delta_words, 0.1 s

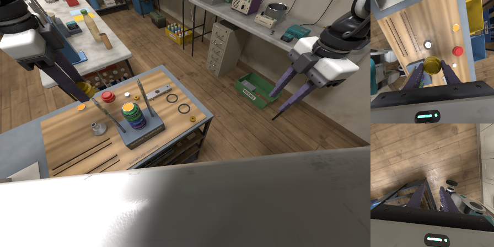R 317 324 275, 0 100 0, 18 0 -98, 50. L -316 278 277, 0 100 0, -43 0 90, 57. Base. Head -6 60. Camera 485, 0 87 50, 100 0 0

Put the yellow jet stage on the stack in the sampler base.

R right 0 tipaway 0 L right 44 up 30 near 2 tipaway 0 close 8 B500500500
